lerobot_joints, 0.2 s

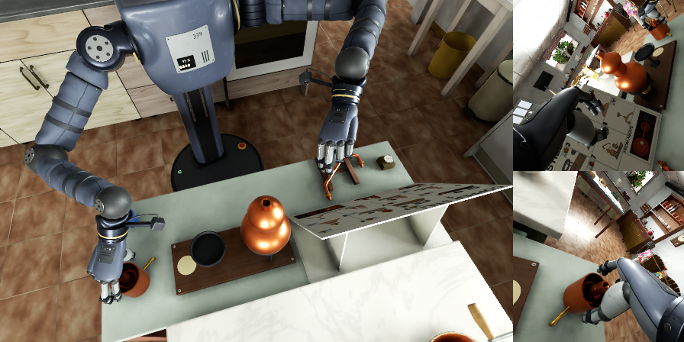R joints 39 52 -36 104 21 -92 62, 572 -400 84, 2 -15 -99, 81 -58 11, 86, tips 15 -2 125, 23 98 126, 7 100 126, -10 40 66, -21 39 59. L joints 99 55 -91 105 83 -42 -2, 603 160 259, 37 -5 -93, -55 79 -27, 30, tips 14 -24 124, 24 -69 125, 6 -69 125, -10 -40 66, -22 -39 60. Torso joints 654. Camera 854 -148 834, -46 21 -86, 45 89 -2
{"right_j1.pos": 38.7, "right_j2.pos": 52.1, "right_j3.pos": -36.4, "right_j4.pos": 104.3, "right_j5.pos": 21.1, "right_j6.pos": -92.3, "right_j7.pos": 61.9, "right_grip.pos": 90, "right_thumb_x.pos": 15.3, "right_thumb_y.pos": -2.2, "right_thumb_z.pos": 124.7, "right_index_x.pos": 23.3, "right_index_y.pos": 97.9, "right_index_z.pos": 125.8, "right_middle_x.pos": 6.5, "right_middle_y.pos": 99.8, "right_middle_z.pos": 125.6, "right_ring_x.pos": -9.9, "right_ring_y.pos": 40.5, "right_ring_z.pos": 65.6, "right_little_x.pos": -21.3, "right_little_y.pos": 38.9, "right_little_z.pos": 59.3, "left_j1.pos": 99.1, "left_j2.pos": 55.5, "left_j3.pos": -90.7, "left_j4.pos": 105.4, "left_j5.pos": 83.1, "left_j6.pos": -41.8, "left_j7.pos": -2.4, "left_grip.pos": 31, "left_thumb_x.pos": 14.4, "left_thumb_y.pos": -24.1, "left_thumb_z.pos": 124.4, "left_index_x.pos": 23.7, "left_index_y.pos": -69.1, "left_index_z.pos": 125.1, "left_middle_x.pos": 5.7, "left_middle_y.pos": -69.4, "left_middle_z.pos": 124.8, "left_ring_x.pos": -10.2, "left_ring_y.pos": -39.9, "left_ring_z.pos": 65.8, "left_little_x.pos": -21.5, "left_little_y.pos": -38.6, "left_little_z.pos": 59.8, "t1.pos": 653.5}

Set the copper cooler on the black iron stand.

{"right_j1.pos": 37.3, "right_j2.pos": 51.8, "right_j3.pos": -36.8, "right_j4.pos": 103.4, "right_j5.pos": 20.0, "right_j6.pos": -90.4, "right_j7.pos": 62.5, "right_grip.pos": 89, "right_thumb_x.pos": 15.3, "right_thumb_y.pos": -3.2, "right_thumb_z.pos": 124.7, "right_index_x.pos": 24.3, "right_index_y.pos": 97.5, "right_index_z.pos": 125.5, "right_middle_x.pos": 6.0, "right_middle_y.pos": 97.8, "right_middle_z.pos": 125.5, "right_ring_x.pos": -9.9, "right_ring_y.pos": 40.5, "right_ring_z.pos": 64.8, "right_little_x.pos": -21.3, "right_little_y.pos": 38.9, "right_little_z.pos": 60.4, "left_j1.pos": 99.1, "left_j2.pos": 55.5, "left_j3.pos": -90.7, "left_j4.pos": 105.5, "left_j5.pos": 83.1, "left_j6.pos": -41.8, "left_j7.pos": -2.4, "left_grip.pos": 31, "left_thumb_x.pos": 14.6, "left_thumb_y.pos": -24.8, "left_thumb_z.pos": 124.4, "left_index_x.pos": 23.7, "left_index_y.pos": -69.2, "left_index_z.pos": 125.6, "left_middle_x.pos": 5.7, "left_middle_y.pos": -69.3, "left_middle_z.pos": 124.8, "left_ring_x.pos": -10.2, "left_ring_y.pos": -39.9, "left_ring_z.pos": 65.7, "left_little_x.pos": -21.1, "left_little_y.pos": -39.1, "left_little_z.pos": 59.5, "t1.pos": 653.6}
